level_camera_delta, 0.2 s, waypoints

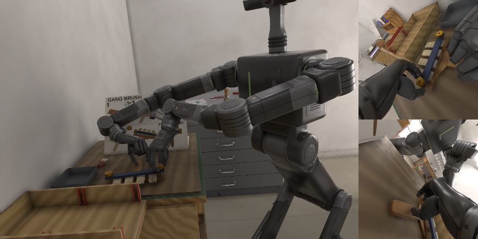R -200 428 1016, 24 88 -41, 94 -32 -14, 19, tips 14 23 124, 15 71 125, 6 43 74, -10 40 66, -22 39 60. L -114 413 921, 0 100 0, 58 0 81, 33, tips 15 -23 125, 24 -71 126, 7 -71 125, -10 -40 66, -22 -39 60. Base. Camera 473, -3 25 97, 100 10 0

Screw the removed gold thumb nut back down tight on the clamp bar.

R500506500501500499514t504485502i500500500m500500500r500500500l500500500 L500500499500500500501t500500500i500500500m500500500r500500500l500499499 B500500500
